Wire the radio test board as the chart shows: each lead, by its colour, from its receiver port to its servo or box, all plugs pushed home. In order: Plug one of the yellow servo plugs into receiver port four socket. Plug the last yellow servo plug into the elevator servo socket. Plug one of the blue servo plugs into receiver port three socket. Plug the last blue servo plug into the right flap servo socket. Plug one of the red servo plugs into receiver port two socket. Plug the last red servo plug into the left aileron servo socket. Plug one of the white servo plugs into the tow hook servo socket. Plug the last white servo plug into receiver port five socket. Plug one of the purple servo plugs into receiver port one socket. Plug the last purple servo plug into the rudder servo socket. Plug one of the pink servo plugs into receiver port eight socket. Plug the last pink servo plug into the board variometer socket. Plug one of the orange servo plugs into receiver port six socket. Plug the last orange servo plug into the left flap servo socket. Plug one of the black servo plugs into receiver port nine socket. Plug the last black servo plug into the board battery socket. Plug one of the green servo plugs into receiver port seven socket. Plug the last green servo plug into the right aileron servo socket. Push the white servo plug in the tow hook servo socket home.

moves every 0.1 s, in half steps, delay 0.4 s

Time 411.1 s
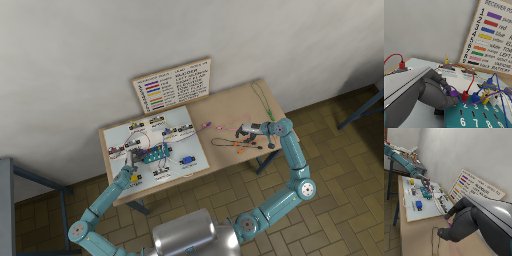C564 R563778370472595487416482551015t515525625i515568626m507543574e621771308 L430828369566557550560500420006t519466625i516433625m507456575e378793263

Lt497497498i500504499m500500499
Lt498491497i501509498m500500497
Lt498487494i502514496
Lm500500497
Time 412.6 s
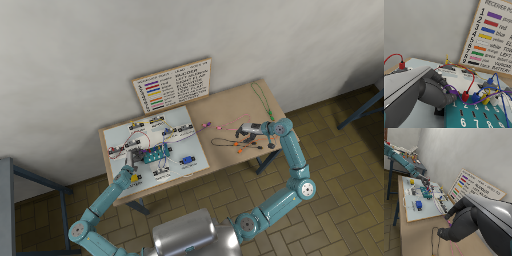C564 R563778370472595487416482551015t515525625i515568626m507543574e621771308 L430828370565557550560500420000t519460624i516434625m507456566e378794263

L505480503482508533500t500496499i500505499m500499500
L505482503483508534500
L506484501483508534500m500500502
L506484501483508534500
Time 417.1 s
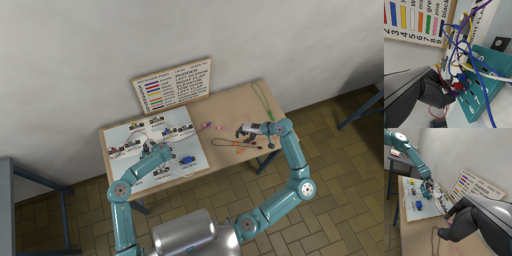C564 R563778370472595487416482551015t515525625i515568626m507543574e621771308 L434823370446582482533501406000t515460624i515434625m507455563e423762302

L499506497508492505500t502485494i503517494
L499508497516486508500t502484493i503518494
L501510498505484503500
L500510500490484496500t502483494
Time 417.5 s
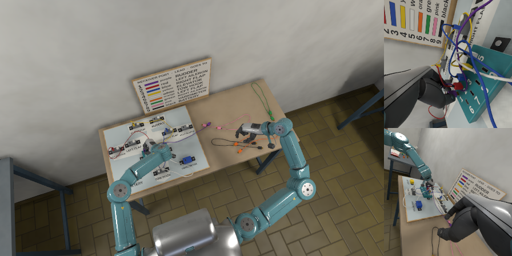C564 R563778370472595487416482551015t515525625i515568626m507543574e621771308 L435823370446582482533501406000t515460624i515434625m507455563e423762302

L502510501487496494500e508520505
L502512497492508497500e487516499
L499512494505516503500
L500514493515518507500
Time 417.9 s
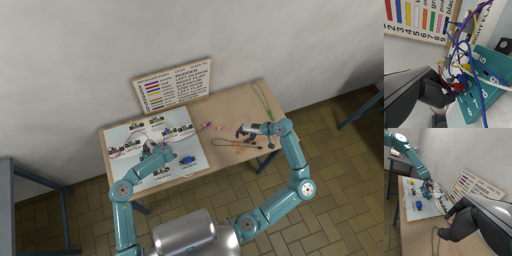C564 R563778370472595487416482551015t515525625i515568626m507543574e621771308 L435823370445581481542507409000t515460623i515435625m507455563e427764303

L499514494513508506500
L498514496506496501500
L497512501493486496500
L496512502482480491500
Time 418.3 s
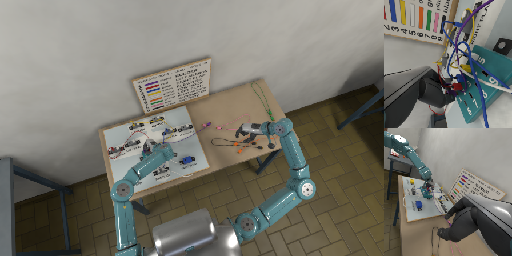C564 R563778370472595487416482551015t515525625i515568626m507543574e621771308 L435824370443581484536508407000t514459624i515434625m507455563e422765302

L497512501489488495500
L500512496500502500500
L499508494500514500500
L498506496497518498500
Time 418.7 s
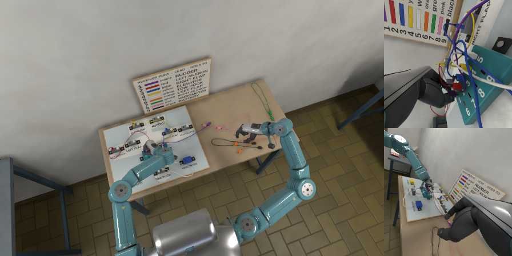C564 R563778370472595487416482551015t515525625i515568626m507543574e621771308 L435824370444581483541509409000t513459624i515434625m507455563e426766303

L498504499495516497500
L498504499495512497500
hold
hold
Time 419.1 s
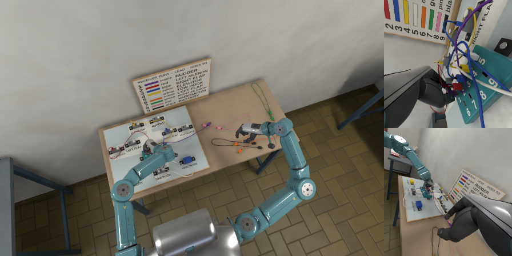C564 R563778370472595487416482551015t515525625i515568626m507543574e621771308 L435824370444581483540508409000t514459624i515434625m507455563e424766303

L500504500
hold
hold
L498506499503494502500t503483493i504520494
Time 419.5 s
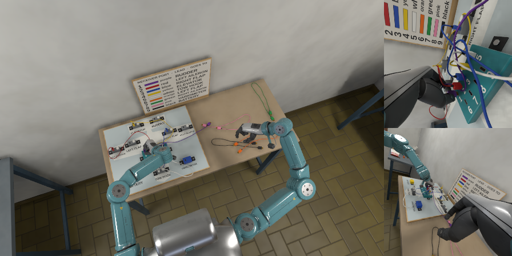C564 R563778370472595487416482551015t515525625i515568626m507543574e621771308 L435823370444581486532505405000t514459624i515434625m507455563e421765302

L499508497508488503500
L499508497511484505500i503520494
L499510497508484503500
L500510500497482498500
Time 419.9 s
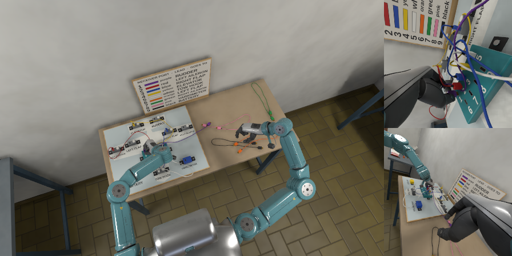C564 R563778370472595487416482551015t515525625i515568626m507543574e621771308 L435823370444581485532506406000t514459624i515434625m507455563e422765302

L499512502484482492500
L500514500484496492500e510520504
L502516497489510495500
L501516494498516499500
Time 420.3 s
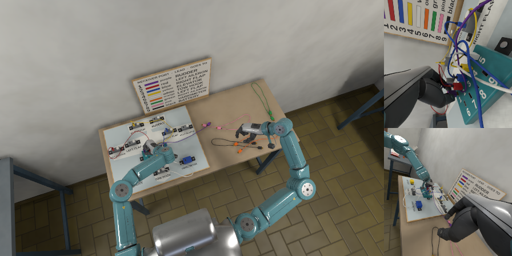C564 R563778370472595487416482551015t515525625i515568626m507543574e621771308 L435824369443581484543512410000t514459624i515434625m507455563e425767303

L500514493508514503500
L499514494511512505500
L499516494511510505500
L498516496510504504500
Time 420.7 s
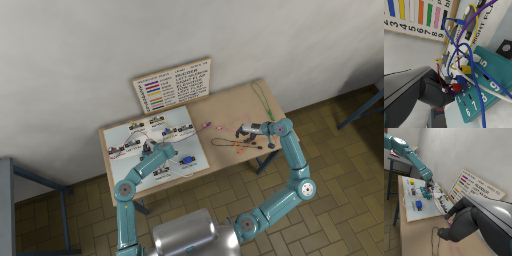C564 R563778370472595487416482551015t515525625i515568626m507543574e621771308 L435824370446581478543504410000t513459623i515433625m507455563e425769303

L495514497506494501500
L496514500497488498500
L496514502487486494500
L497514501484484492500
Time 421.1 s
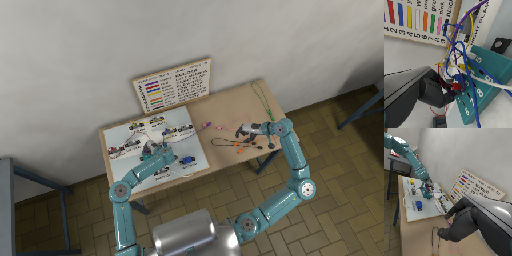C564 R563778370472595487416482551015t515525625i515568626m507543574e621771308 L435824369441580490536514408000t513458623i515433625m507455563e422768302

L497514501486486492500
L498514499495496497500
L498514496502506501500
L499510494500516500500
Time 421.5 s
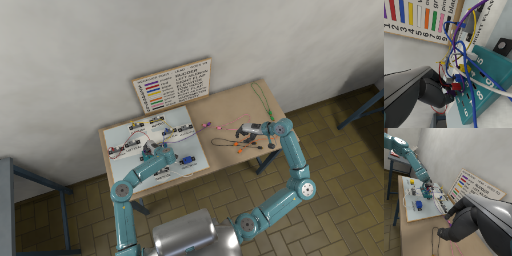C564 R563778370472595487416482551015t515525625i515568626m507543574e621771308 L435824369443581485542513410000t513458623i515433625m507455563e424769303

L498506496497520498500
L498504499494518499500
L498504499494514499500
L498504499495508497500
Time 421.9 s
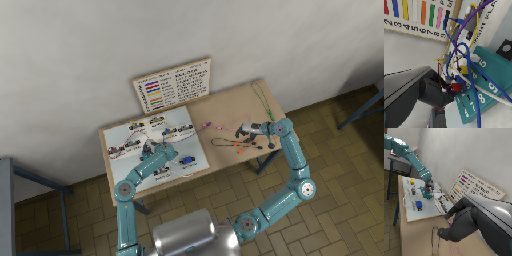C564 R563778370472595487416482551015t515525625i515568626m507543574e621771308 L435824370445581480546510412000t513458623i515433625m507455563e426770304

hold
hold
hold
L497502501503502488500
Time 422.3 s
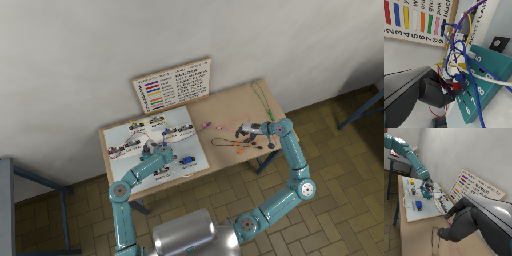C564 R563778370472595487416482551015t515525625i515568626m507543574e621771308 L435824369443581486534507406000t514459623i515434625m507455563e421768302

L496500500507502474500t502491496i502516496m500500502e457490482
L492500497507502466500t501504499i501507498m500500504
L494500499508500465500t501512501i500501500m500502508
L494502499508500465500t500513501i500499500m499501509
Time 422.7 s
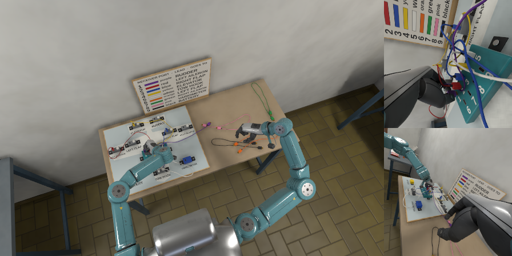C564 R563778370472595487416482551015t515525625i515568626m507543574e621771308 L435824370444582486533506406000t514459624i515434625m507455563e419768302

L495500497508502468500t500512501
L491490499508502468500t500506500m499499505
L489482503510500466500t500501500
L485480505508500468500m500499503
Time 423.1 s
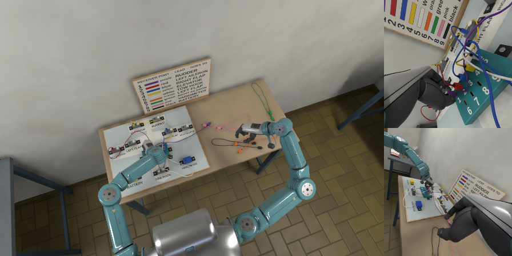C564 R563778370472595487416482551015t515525625i515568626m507543574e621771308 L435824370465593491534504406005t515466624i515435625m507457568e408768297

L486482503507502469500m500500501
L492488502505502480500i500501500
Lm500500499
hold
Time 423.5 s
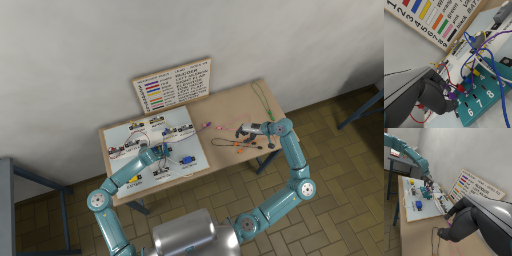C564 R563778370472595487416482551015t515525625i515568626m507543574e621771308 L433822370489599497534501406014t515474624i515433625m506456574e398769291

hold
hold
L496500495t500497500i500503500
L495500492t500495500i500505500
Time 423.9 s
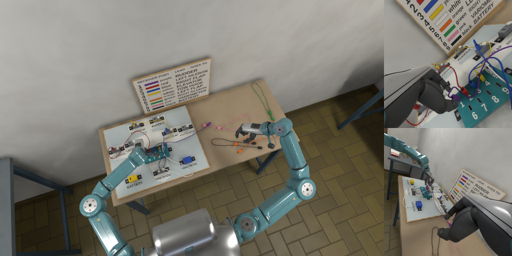C564 R563778370472595487416482551015t515525625i515568626m507543574e621771308 L432820370500600500533500405013t515473624i515433625m506456575e395770289

L496500495t500495500i500505500
Lt500495500i500506500
Lt500495500i501505500
L500502500t500499500i500502500
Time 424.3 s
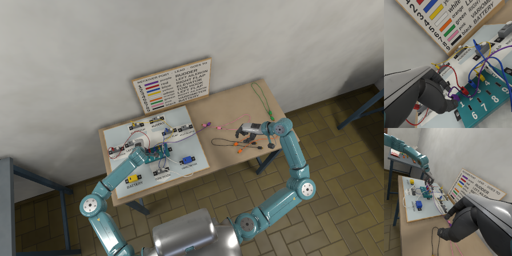C564 R563778370472595487416482551015t515525625i515568626m507543574e621771308 L432820370500600500533500406011t515472624i515435626m506456574e394770288

L500504500t501491497i502510497m500500499
L500506500t500498500i500501500m500500501
L502506501t501494498i501507498m500500499
L503508502t501489496i502511495m500500497
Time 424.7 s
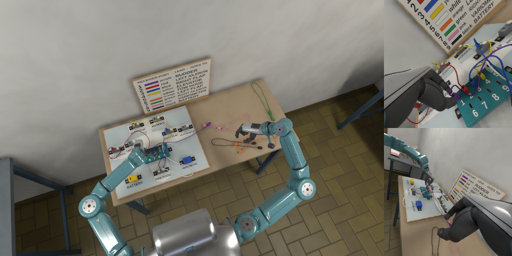C564 R563778370472595487416482551015t515525625i515568626m507543574e621771308 L432820370500600500533500406002t515466624i516441626m506456574e394770288

L505512503496500500500t502485494i503515494
L505516503t501488496i502512495m500500497
L506520499500500500500m500500497e502502501
L503524495504500500500m500500497
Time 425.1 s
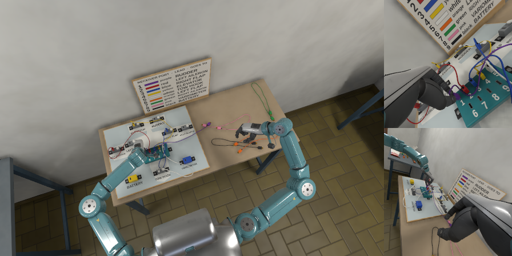C564 R563778370472595487416482551015t515525625i515568626m507543574e621771308 L432820370500600501533501406000t516462623i516445625m506456574e394771288

L500526496498500499500t501490497i502511496m500500497
L499530497490500496500t501491497m500500497
L500530496491500499500t501492498i502510497m500500497
L501530494497500501500t500493498i501509497m500500497
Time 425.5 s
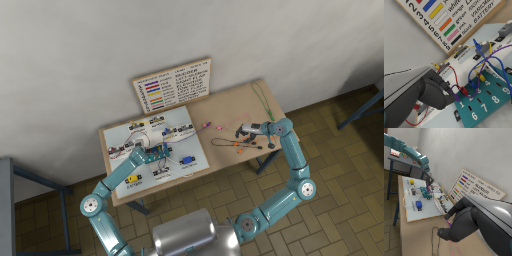C564 R563778370472595487416482551015t515525625i515568626m507543574e621771308 L433820371500600502533502406000t516460623i516445624m506456570e395770288

L500526496t500494498i501508497m500500497
L499518497t500495498m500500497
L499508497t500497499i501505498m500499498
L499504497i501505499
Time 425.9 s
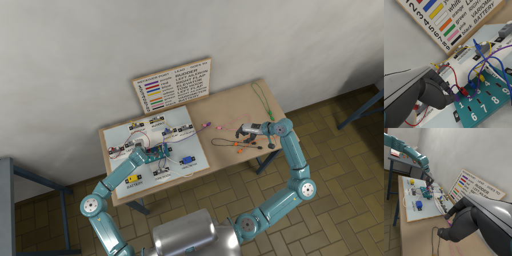C564 R563778370472595487416482551015t515525625i515568626m507543574e621771308 L432821371500600501533501406000t516460623i517445625m506456567e395770289

Lt500496499i501506498
Lt500495499i501508498
Lt500496499i501506498
Lt500498499i501505498
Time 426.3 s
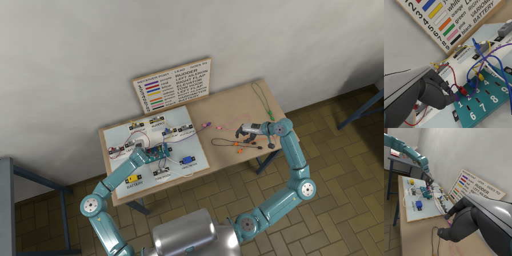C564 R563778370472595487416482551015t515525625i515568626m507543574e621771308 L433822371500600501533501406000t516461623i516445625m506455563e395771289

Li501504499m500500501
L498502499t500502500i500500499m500501503
L498500499t499509501i499493500m500501504
L500496500t499513501i498488500m500503507
L500490500i498488501m500501508
L500478500
L500466500i500497500m500499504
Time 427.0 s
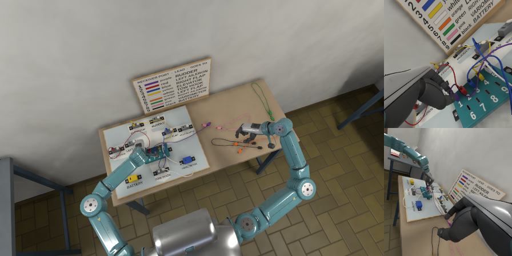C564 R563778370472595487416482551015t515525625i515568626m507543574e621771308 L432821371500600500533500406000t516462623i517444625m506456565e395771289

L506446499
L511430497501498498500e506460501
L528424494506492490500
L545428488513484480500
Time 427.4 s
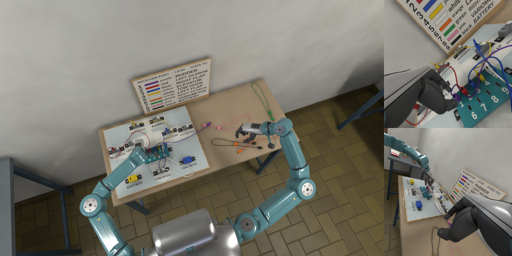C564 R563778370472595487416482551015t515525625i515568626m507543574e621771308 L432818370501600500533500406014t515473624i515432626m506457573e395769288

L557450484518480476500
L563474485518480476500
L566492485517480473500
L569502484517478473500
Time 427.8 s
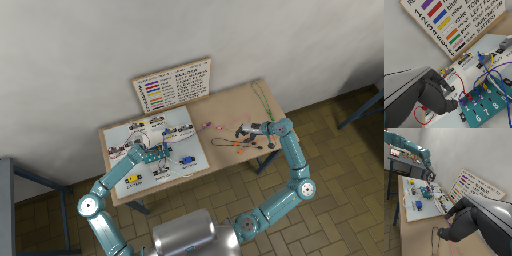C564 R563778370472595487416482551015t515525625i515568626m507543574e621771308 L437804369506600504537501407015t515474624i515432625m506457574e396762288

L572508483517478473500e515514514
L575512481517480473500
L578512480519480474500
L583512481519478474500
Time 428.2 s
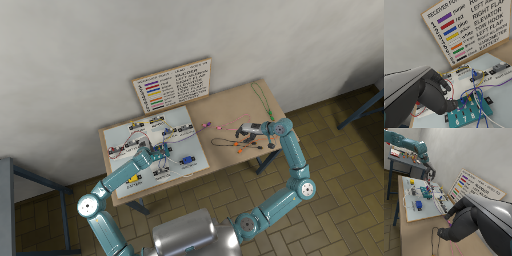C564 R563778370472595487416482551015t515525625i515568626m507543574e621771308 L451798366523595519551504414015t515474624i515432625m506457574e397764290

L591506479517478473500
L591500479515482476500e562516534
L558498487510488485500e541504521
L521498497
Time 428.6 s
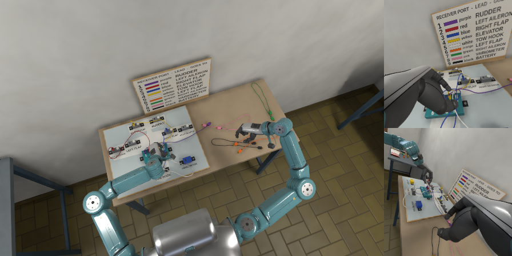C564 R562778370472595487416482551015t515525625i515568626m507543574e621771308 L468800363537586535565504424015t515474624i515432625m506457574e403769294

hold
hold
hold
B504495500
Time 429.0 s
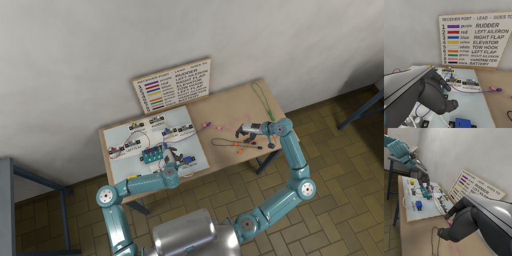C564 R563778370472595487416482551015t515525625i515568626m507543574e621771308 L483800359544576547573500432015t515474624i515432625m506457574e412771299

B511485501
B519475502
B526466502
B531458502
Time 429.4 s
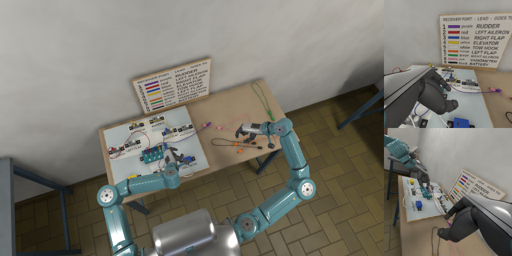C564 R563778370472595487416482551015t515525625i515568626m507543574e621771308 L483799360544577547573500432015t515474624i515432625m506457574e412771299

B535453503
B537451503
B536451503
L498500499 B534453503
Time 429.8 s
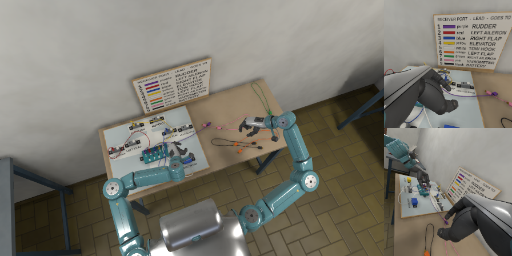C564 R569778380472595487416482551015t515525625i515568626m507543574e628771319 L490799370544576547574500432015t515474624i515432625m506457574e418771309

B531458503
B527465502
B521473502
B513483501
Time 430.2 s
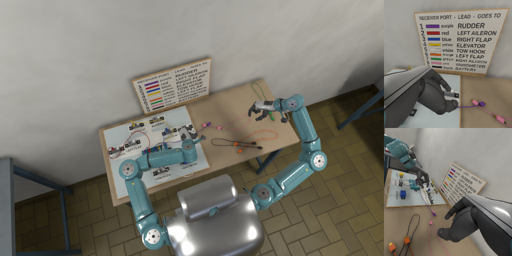C564 R585778406472595486415482550015t515525625i515568626m507543574e646771347 L506800395543577548574500433015t515474624i515432625m506457574e437771335

B505493500
hold
hold
hold
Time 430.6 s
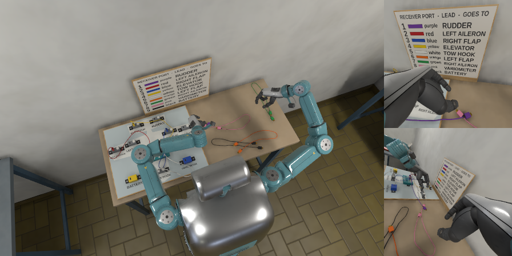C564 R594779422472595486415482550015t515525625i515568626m507543574e654771361 L515800410543577548575500434015t515474624i515432625m506457574e445771348

hold
hold
hold
L469476500505500496500
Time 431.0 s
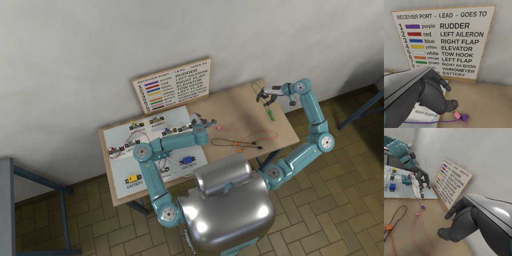C564 R594778422472595486415482550015t515525625i515568626m507543574e654771361 L515799410543577548575500434015t515474624i515432625m506457574e445771348

L436456500511502490500
L408468499515502488500
L397496499512502489500e407520430
L394514500511502490500e412524422
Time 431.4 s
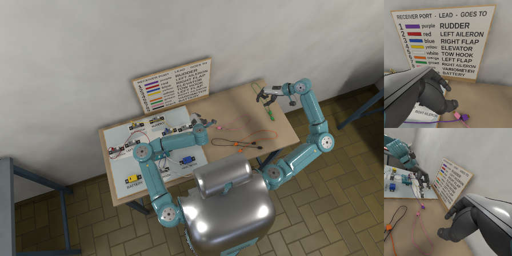C564 R595778422472595486415482550015t515525625i515568626m507543574e654771361 L513798410544576549575500434015t515474624i515432625m506457574e443770347

L394520500511500490500e421528415
L392522499511500490500e432528413
L392522499510502492500e442524412
L393520502509502494500e453518417
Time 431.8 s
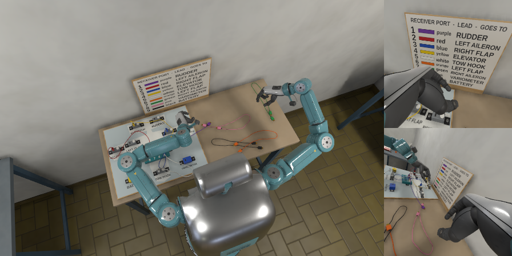C564 R594778422472595486415482550015t515525625i515568626m507543574e654771361 L492794411550567555574500432015t515474624i515432625m506457574e424774333

L400514501506500494500e464510426
L437508499505500496500e481504455
L478502501
L499502502
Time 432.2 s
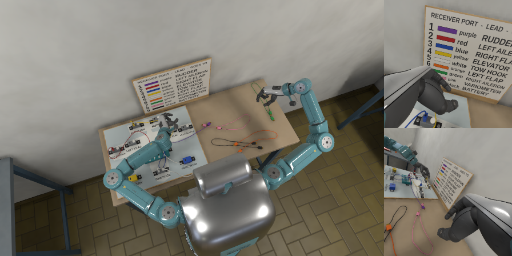C564 R594778422472595486415482550015t515525625i515568626m507543574e654771361 L470799411555559559573500432015t515474624i515432625m506457574e411779314

hold
hold
hold
B498497500
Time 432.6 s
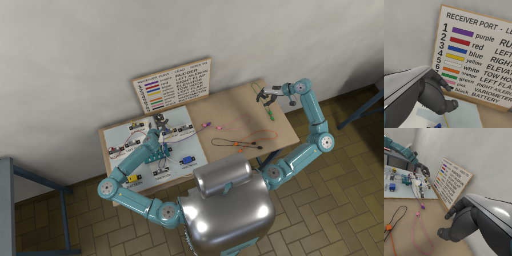C564 R595778422472595486415482550015t515525625i515568626m507543574e654771361 L461800411556557560573500432015t515474624i515432625m506457574e408779308

B495488500
B490476500
B486463500
B482453500
B480447500
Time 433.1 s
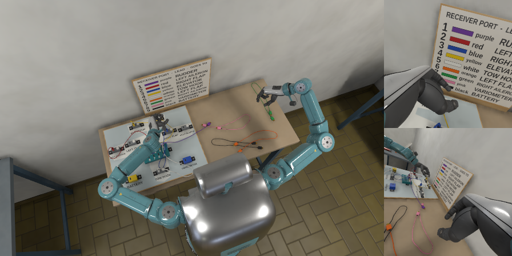C564 R596778422472595486415482550015t515525625i515568626m507543574e656771361 L463800411556557560573500432015t515474624i515432625m506457574e410779308

B478445500
B479446500
B480450500
B483457500
